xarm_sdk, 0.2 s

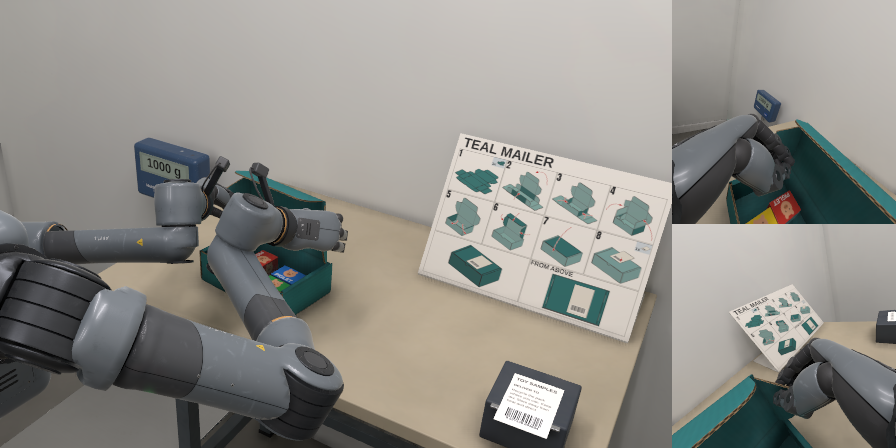R 688 -142 165, 73 38 -57, 46 -89 1, 0, tips 16 37 123, 24 53 124, 6 54 125, -13 55 120. L 656 33 164, 77 -28 -58, -34 -94 0, 0, tips 15 -44 119, 24 -53 125, 6 -55 123, -13 -55 121. Base. Camera -269 -788 801, 74 48 -48, 57 -82 5
right.set_servo_cartesian([688.4, -141.6, 164.7, 179.3, -55.5, 28.2])
right.set_gripper_position(0)
right.move_thumb(16.2, 37.0, 123.5)
right.move_index(24.0, 52.5, 123.9)
right.move_middle(5.6, 54.2, 125.0)
right.move_ring(-13.3, 55.4, 120.0)
left.set_servo_cartesian([656.1, 33.4, 164.0, 179.8, -54.8, -19.6])
left.set_gripper_position(0)
left.move_thumb(15.2, -44.2, 119.5)
left.move_index(24.0, -52.9, 124.8)
left.move_middle(5.6, -54.8, 123.4)
left.move_ring(-13.3, -55.0, 121.1)
base.move(0.0, 0.0, 0.0)

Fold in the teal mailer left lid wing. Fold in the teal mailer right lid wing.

right.set_servo_cartesian([690.6, -141.1, 162.5, 179.4, -55.3, 28.2])
right.set_gripper_position(20)
right.move_thumb(16.2, 36.0, 123.5)
right.move_index(23.9, 53.8, 123.7)
right.move_middle(5.6, 55.7, 124.7)
right.move_ring(-13.3, 58.4, 120.0)
left.set_servo_cartesian([643.7, 52.3, 161.8, 179.8, -54.8, -22.6])
left.set_gripper_position(260)
left.move_thumb(15.2, -20.2, 122.5)
left.move_index(26.0, -72.9, 125.8)
left.move_middle(5.6, -66.8, 124.4)
left.move_ring(-14.3, -68.0, 121.1)
base.move(0.1, 0.0, 0.0)
